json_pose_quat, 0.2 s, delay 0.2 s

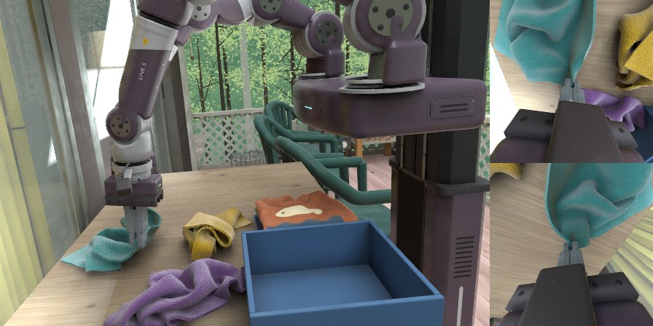R 542 -84 62, 7 4 -100, 85 53 8, 5. L 502 106 63, 8 -1 -100, -99 15 -8, 4. Base. Camera 321 790 373, -5 -96 -26, -99 7 -8
{"right": {"position": [0.542, -0.084, 0.062], "rotation": [0.018, 0.486, 0.873, 0.035], "gripper": 0.005}, "left": {"position": [0.502, 0.106, 0.063], "rotation": [0.026, -0.651, 0.758, -0.032], "gripper": 0.004}, "base": [0.000, 0.000, 0.000]}

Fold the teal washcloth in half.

{"right": {"position": [0.532, -0.096, 0.101], "rotation": [0.027, 0.593, 0.805, 0.023], "gripper": 0.000}, "left": {"position": [0.508, 0.106, 0.102], "rotation": [0.026, -0.677, 0.735, -0.028], "gripper": 0.000}}
